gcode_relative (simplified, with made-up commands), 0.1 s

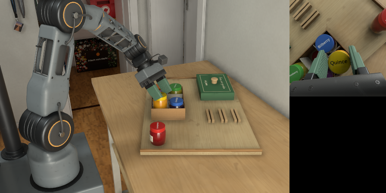R 460 118 110, 32 -52 -79, -85 -53 0, 47. Camera 77 -798 613, 29 84 -46, 94 -35 -4

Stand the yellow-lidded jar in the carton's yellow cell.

G91 G1 X0.1 Y0.0 Z-6.3 A0.0 B0.0 C0.0 S37.1
